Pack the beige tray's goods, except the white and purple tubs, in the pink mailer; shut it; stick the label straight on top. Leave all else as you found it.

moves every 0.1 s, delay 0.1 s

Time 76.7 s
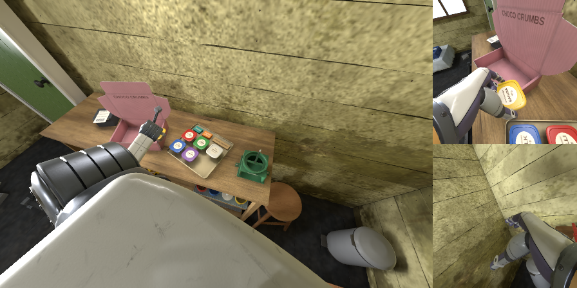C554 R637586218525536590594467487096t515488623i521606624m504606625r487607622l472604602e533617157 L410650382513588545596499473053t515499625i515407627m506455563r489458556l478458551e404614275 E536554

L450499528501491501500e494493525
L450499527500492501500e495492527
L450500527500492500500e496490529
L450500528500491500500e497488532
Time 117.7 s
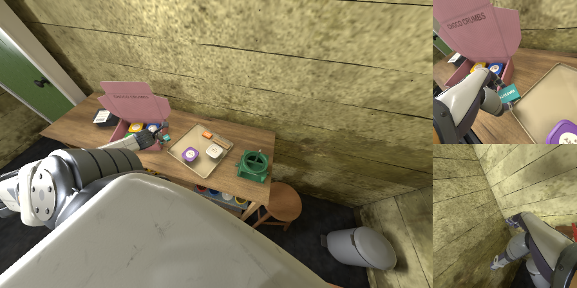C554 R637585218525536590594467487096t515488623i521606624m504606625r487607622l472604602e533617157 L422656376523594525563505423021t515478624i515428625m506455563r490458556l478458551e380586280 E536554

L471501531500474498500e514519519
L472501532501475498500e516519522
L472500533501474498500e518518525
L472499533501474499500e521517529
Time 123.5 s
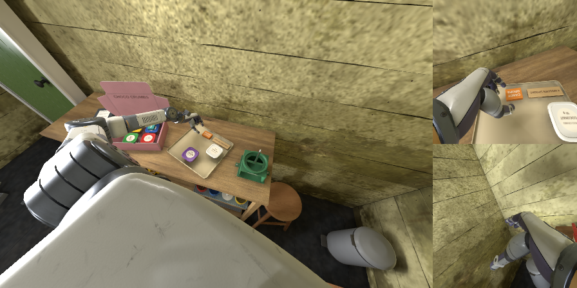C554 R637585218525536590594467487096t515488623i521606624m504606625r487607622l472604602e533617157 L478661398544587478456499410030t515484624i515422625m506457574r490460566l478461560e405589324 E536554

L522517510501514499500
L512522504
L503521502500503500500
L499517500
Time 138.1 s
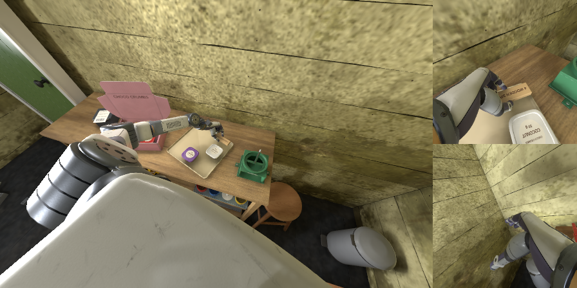C554 R637585218525536590594467487096t515488623i521606624m504606625r487607622l472604602e533617157 L504665385539587470440500420018t515476624i515432625m507455564r490459557l478459551e415592328 E536554

L462482502499484499500
L451492503499479500500r499498499
L448498503500477500500e469479482
L451499502500477499500e472490476
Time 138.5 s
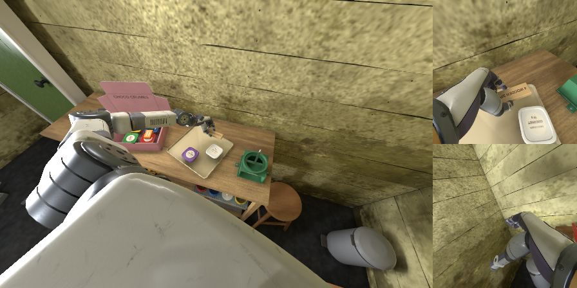C554 R637586218525536590594467487096t515488623i521606624m504606625r487607622l472604602e533617157 L487656386546587482463500407018t515476624i515432625m507455563r490457556l478458551e398577324 E536554

L454500502499478499500e476497474
L454500504500478500500
L452501504500478500500
L448501504500476500500
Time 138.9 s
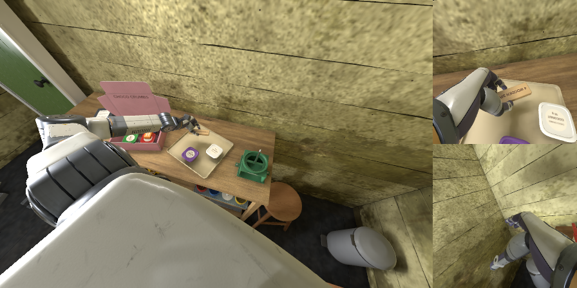C554 R637585218525536590594467487096t515488623i521606624m504606625r487607622l472604602e533617157 L470656388550587495490500400018t515476624i515432625m507455563r490457556l478458551e390576316 E536554

L445500504500475500500
L444500503500474500500
L444500503500474500500
L444501504500474500500
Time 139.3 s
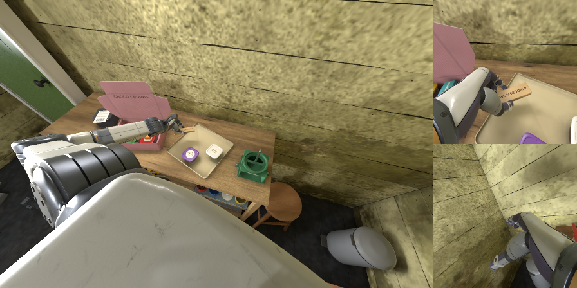C554 R637585218525536590594467487096t515488623i521606624m504606625r487607622l472604602e533617157 L444656390548586515530500405018t515476624i515432625m507455563r490457556l478458551e383583296 E536554

L444501504500474501500e501519470
L445501504500474501500e504518476
L446501504500474500500e506517481
L447501504500474500500e507517486
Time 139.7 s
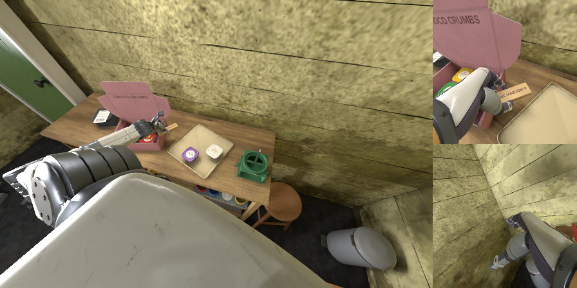C554 R637586218525536590594467487096t515488623i521606624m504606625r487607622l472604602e532617157 L420656393538587532563501422018t515476624i515432625m507455563r490457556l478458551e384590285 E536554

L447501504500474500500e508516492
L447501505500474500500e509514497
L447500505500475500500e509512502
L447500505500475500500e509510507
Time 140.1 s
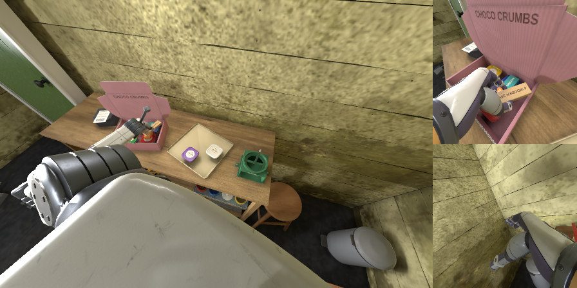C554 R637586218525536590594467487096t515488623i521606624m504606625r487607622l472604602e533617157 L399656395526587543585500447018t515476624i515432625m507455563r490457556l478458551e386595283 E536554

L447501505500474500500e509509512
L452503506500476501500e510508516
L457505507500479501500e510507520
L468511507500484500500e511506519
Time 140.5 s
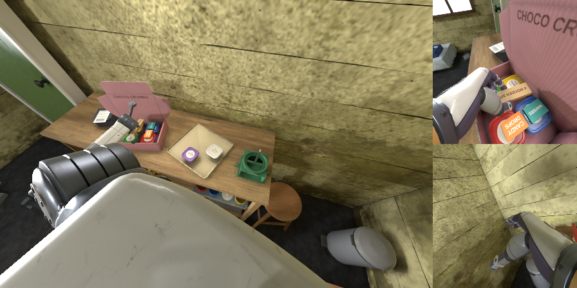C554 R637585218525536590594467487096t515488623i521606624m504606625r487607622l472604602e533617157 L374657397508586550599500485018t515476624i515432625m507455563r490457556l478458551e391599289 E536554

L480517506500490500500
L491519505500495501500
L497519504
L500514502
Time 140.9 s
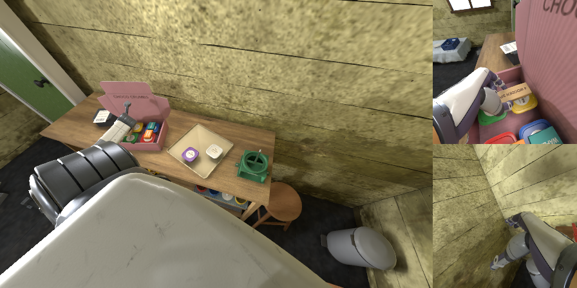C554 R637585218525536590594467487096t515488623i521606624m504606625r487607622l472604602e533617157 L366662399501586550600500498018t515476624i515432625m507455563r490457556l478458551e395601294 E536554

L501508500
L500503500
hold
L500500500
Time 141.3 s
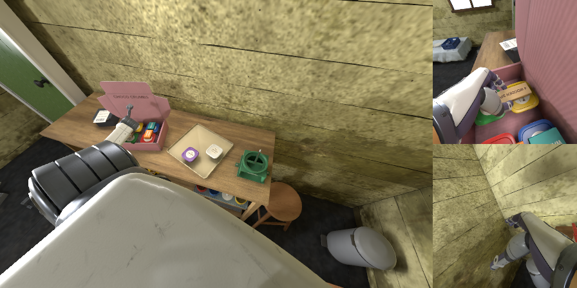C554 R637585218525536590594467487096t515488623i521606624m504606625r487607622l472604602e533617157 L366667400500586550600501498018t515476624i515432625m507455563r490457556l478458551e397603296 E536554

hold
Lt500493499i501507499
Lt500497500i500503500
Lt500501500i500499500
Lt500503500i500497500
Lt500505500i500496500
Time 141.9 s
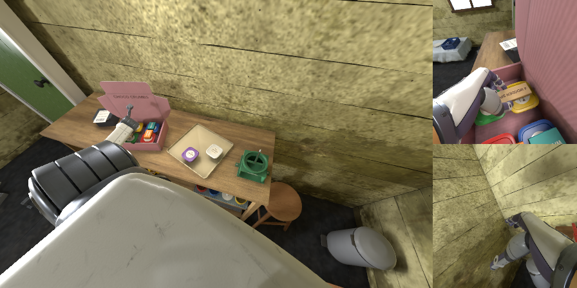C554 R637585218525536590594467487096t515488623i521606624m504606625r487607622l472604602e533617157 L366667400500586550600501498020t515477624i515430626m507455563r490457556l478458551e397603296 E536554

Lt500510500i500490500m500501504r500502504l500501503
Lt500508500m500502507
Lm500501508r500502507l501502506
Lm500500506r500500504l501501504
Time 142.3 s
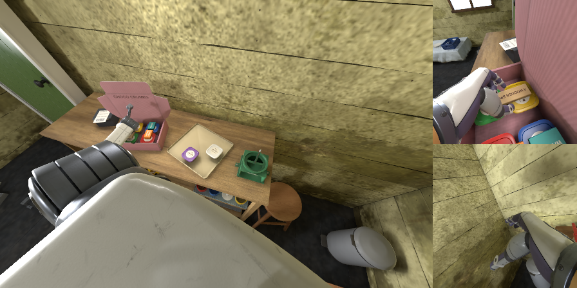C554 R637585218525536590594467487096t515488623i521606624m504606625r487607622l472604602e533617157 L366667400500586550600501498031t515485624i515422626m507457567r490459559l478459553e397603296 E536554

Lm500499504r500500504l500500503
Ll500500502
Lm499500502r500500502
Lr500500502
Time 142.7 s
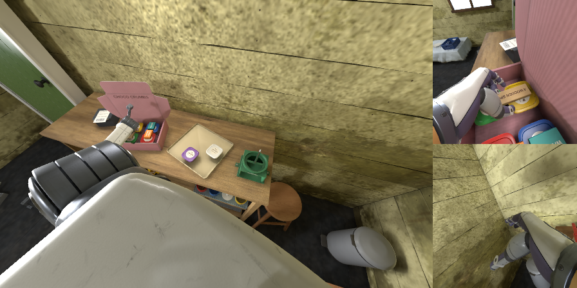C554 R637585218525536590594467487096t515488623i521606624m504606625r487607622l472604602e533617157 L366667400500586550600501498034t515487624i515420626m506456574r490459564l478460558e397603296 E536554

L500498500m500500501l501500501
L500495500r500501501
L501488498
L502481496l500501501
L508476493501503499500e487491486
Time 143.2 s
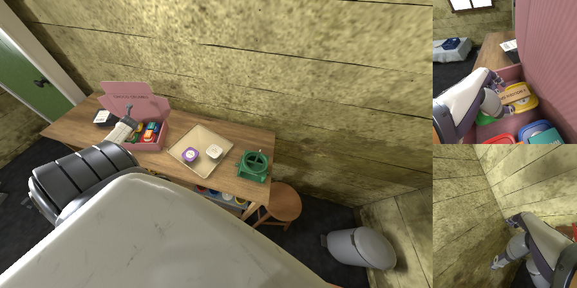C554 R637585218525536590594467487096t515488623i521606624m504606625r487607622l472604602e533617157 L366663399500586550600501498034t515487624i515420626m506456574r490460566l479460559e395601293 E536554

L517475490501506498500e485490481
L530478488502509498500e487494477
L541482487502512498500e491497474
L549486487503515497500e494499475
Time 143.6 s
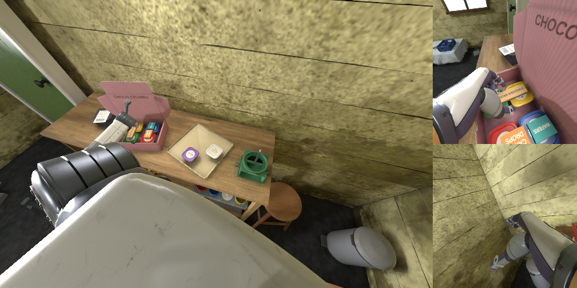C554 R637585218525536590594467487096t515488623i521606624m504606625r487607622l472604602e533617157 L376653395507585552599499488034t515487624i515420626m506456574r490460566l478461560e390599284 E536554

L553488487503516496500e495499477
L553490487503516496500e496499480
L553490487503517496500e497498483
L553490487503517497500e497498485
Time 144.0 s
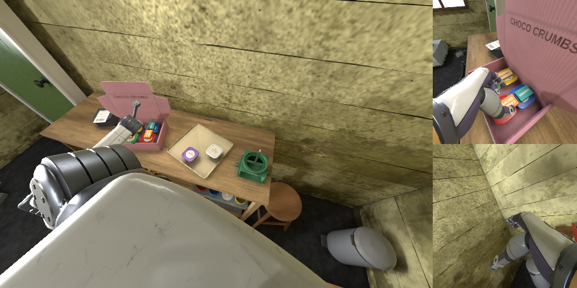C554 R637586218525536590594467487096t515488623i521606624m504606625r487607622l472604602e532617157 L398648390523582552594495466034t515487624i515420626m506456574r490460566l478461560e388598276 E536554

L554490487504517497500e497498488
L555490487504517496500e498498491
L554490488503517496500e498498495
L554489488503517496500e499498498
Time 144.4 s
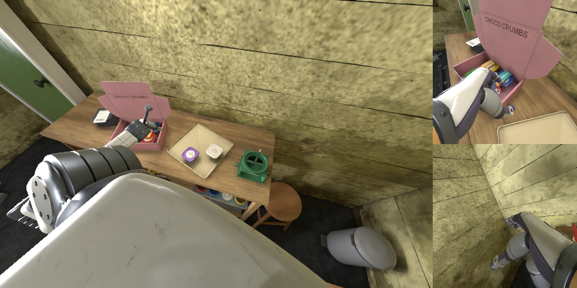C554 R637585218525536590594467487096t515488623i521606624m504606625r487607622l472604602e533617157 L419644385537579549584494446034t515487624i515420626m506456574r490460566l478461560e387598272 E536554

L553489488503516496500e499499501
L553490488503516496500e499499504
L554490488503517497500e500500507
L554489488503517497500e501500510
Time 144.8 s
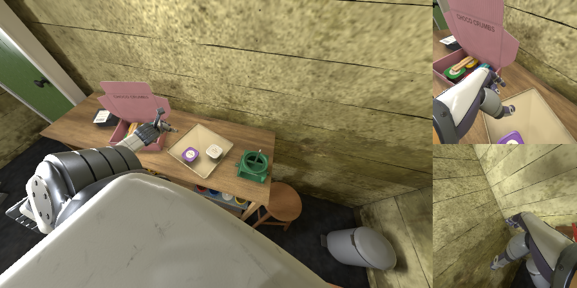C554 R637585218525536590594467487096t515488623i521606624m504606625r487607622l472604602e533617157 L445639378554574541566493426034t515487624i515420626m506456574r490460566l478461560e387598273 E536554

L554489488503517496500e502501513
L554490488503516496500e503502516
L553489489504516496500e504503519
L554489488504517496500e506503522
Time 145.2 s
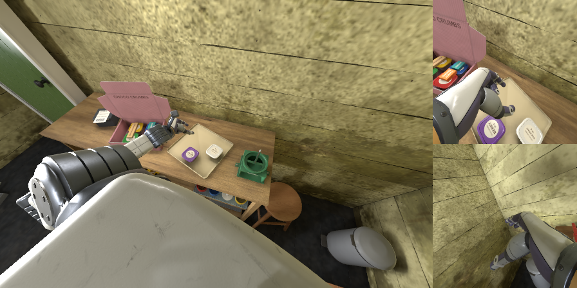C554 R637586218525536590594467487096t515488623i521606624m504606625r487607622l472604602e532617157 L466635373564570531549493413034t515487624i515420626m506456574r490460566l478461560e388599278 E536554

L554489488503517497500e509504525
L555489488503516497500e512505527
L554489489503516496500
L549491490503515497500
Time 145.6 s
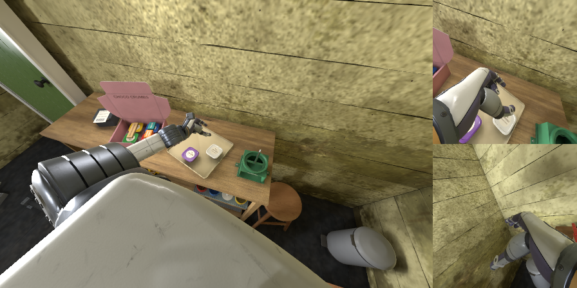C554 R637586218525536590594467487096t515488623i521606624m504606625r487607622l472604602e533617157 L493629367574565516524497403034t515487624i515420626m506456574r490460566l478461560e394602291 E536554

L543492491502514497500
L532494493502510498500
L520496496501506499500
L510498497500503499500
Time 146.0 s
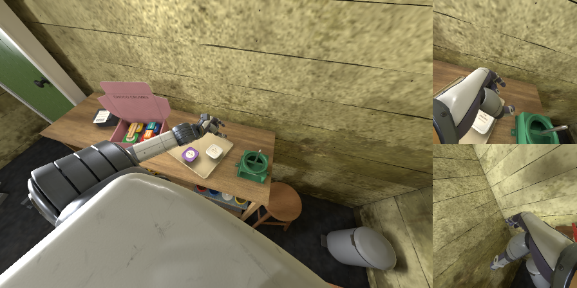C554 R637586218525536590594467487096t515488623i521606624m504606625r487607622l472604602e532617157 L509626363578562505506500400034t515487624i515420626m506456574r490460566l478461560e400604298 E536554

L503499499
hold
hold
hold
Lt500502500i501497500m500500502r500500501
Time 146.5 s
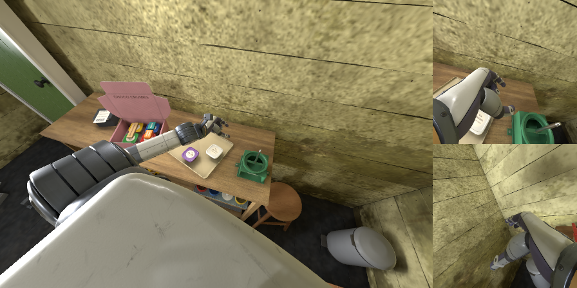C554 R637586218525536590594467487096t515488623i521606624m504606625r487607622l472604602e532617157 L511626363579561504505500400034t515487624i515420626m506456574r490460566l478461560e400604299 E536554

Lt500508501i502490501m499497518r500503508l501501503
Lt500517501i504484501m498478541r499495533l501501520
Lt501519500i505480499m498456545r496463553l498482543
Lt501517497i504487498m499447531r496437545l493446542
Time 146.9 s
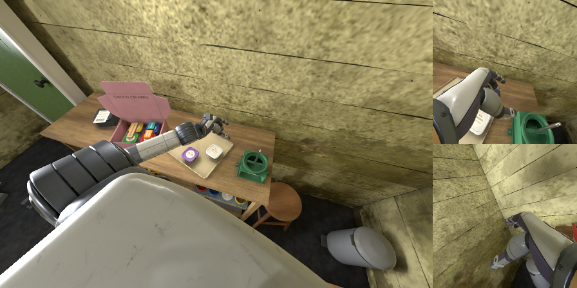C554 R637586218525536590594467487096t515488623i521606624m504606625r487607622l472604602e532617157 L511626363579561504505500400058t515499626i518406627m505447606r490461589l480464573e400604299 E536554

Lt500509498i503492498m500460511r497445522l491437521
Li501497499m500478501r502471502l495458501
Lm500490499r502486498l499480493
hold
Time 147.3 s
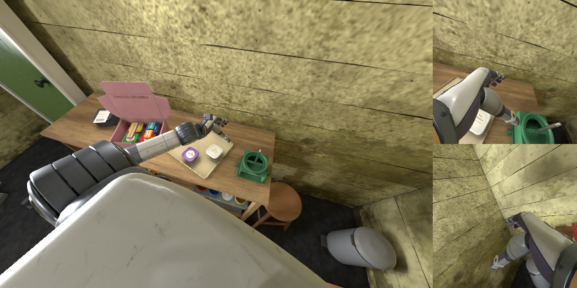C554 R637586218525536590594467487096t515488623i521606624m504606625r487607622l472604602e532617157 L511626363579561504505500400096t515511623i521396625m504396626r487399623l471401605e400604299 E536554

Lt500501500 B499503502
B497509507
B494517513
B492525519
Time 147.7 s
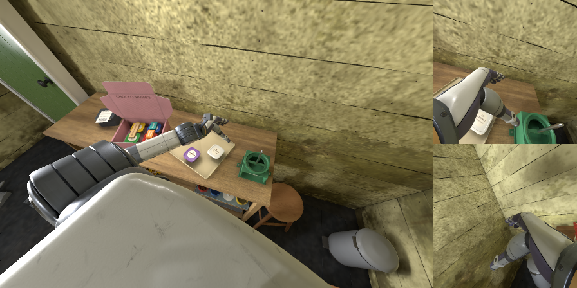C554 R636586218525536590594467487096t515488623i521606624m504606625r487607622l472604602e531617157 L510626363579562504505500400096t515512623i521395625m504394625r488394622l472396602e398604299 E536554

B490533524
B488540529
B488546534
B488553538
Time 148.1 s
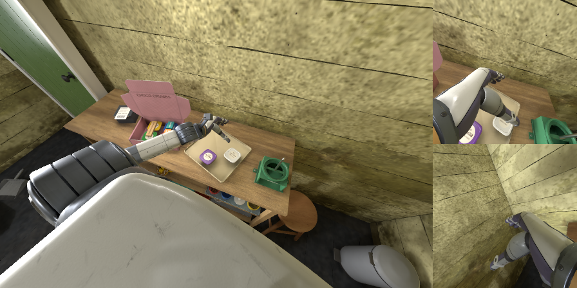C554 R637586218525536590594467487096t515488623i521606624m504606625r487607622l472604602e532617157 L511626363579561504505500400096t515512623i521395625m504394625r488394622l472396602e399604299 E536554

B488558541
B488562544
B490565546
B493568547
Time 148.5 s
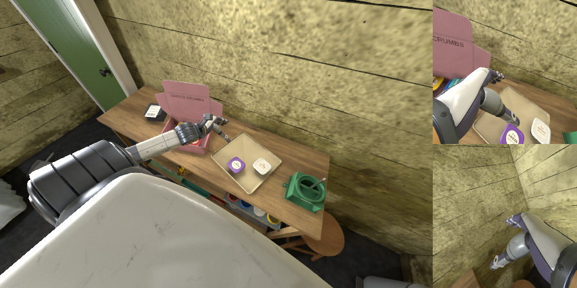C554 R637586218525536590594467487096t515488623i521606624m504606625r487607622l472604602e534617154 L511626363579561504505500400096t515512623i521395625m504394625r488394622l472396602e404604299 E536554

B495569548
B497570548
B500568547
B502565545
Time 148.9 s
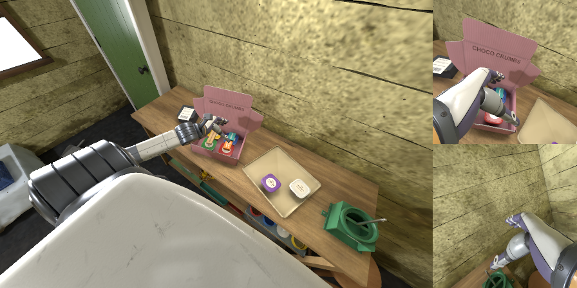C554 R637585218525536590594467487096t515488623i521606624m504606625r487607622l472604602e533617157 L511626362579561503505500400096t515512623i521395625m504394625r488394622l472396602e400604298 E536554

B504562544
B507557540
B508551536
B507546533
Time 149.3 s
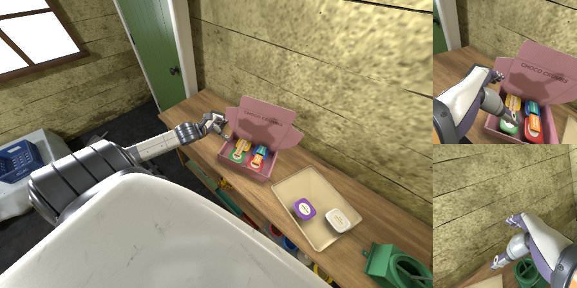C554 R637585218525536590594467487096t515488623i521606624m504606625r487607622l472604602e534617154 L511626363579561503505500400096t515512623i521395625m504394625r488393622l472396602e404604298 E536554

B507539529
B507532523
B506524517
B505516512
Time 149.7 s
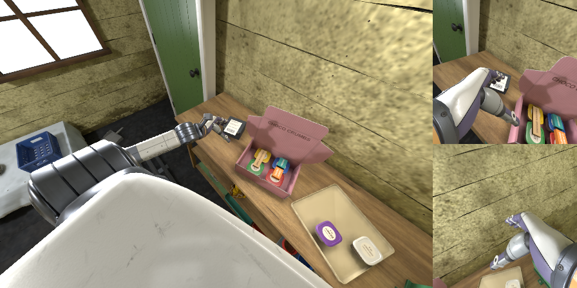C554 R637585218525536590593467487096t515488623i521606624m504606625r487607622l472604602e533617157 L511626362579561503505499400096t515512623i521395625m504394625r488393622l472396602e401604298 E536554

B502507506
hold
hold
hold
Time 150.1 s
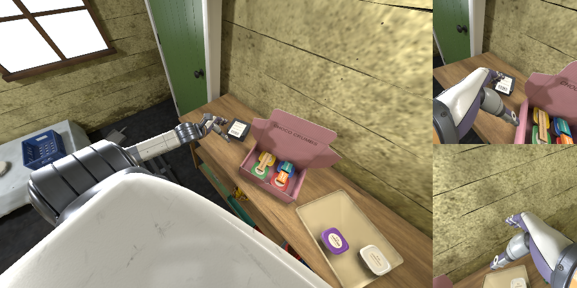C554 R637586218525536590594467487096t515488623i521606624m504606625r487607622l472604602e532617157 L511626363579561504505500400096t515512623i521395625m504394625r488393622l472396602e400604299 E536554

hold
hold
R502500507499499500500t500506501i500494501m500493500r500493500l500495503 Lt500491502i500507501m500507500r500507500l500504503
R506501512497498499500t500512501i500488501m500488500r500488500l500491505 Lt500486502i500512501m500512500r500512500l501508505
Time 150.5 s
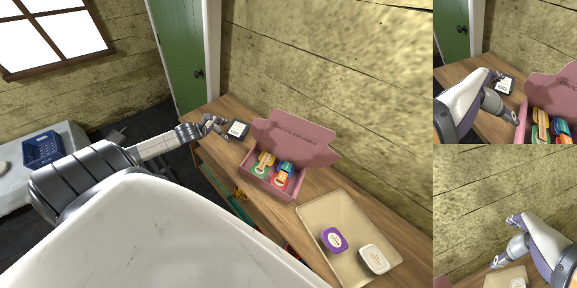C554 R637586219525537590594467488096t515489623i521604625m504605625r487605622l472603603e534617157 L511626362579561504505500400096t515511623i521397625m504395625r488395622l472397603e400604298 E536554

R513502523494497498500t500512501i500486501m500488500r500488500l500491504 Lt500486501m500512500
R518503534492496498500t500512500i500488500m500488500r500488500l501490504 L502500500i500506499m500512500r500511500l501508504
R522504545490495497500t500512500i500489500m500488500r500488500l501492503 L502501502i500507499m500512500r500511500l500512503
R524505550488494496500t500512500i500489500m500488500r500488500l500484502 L502501503i500510499m500512500r500511500l500511502
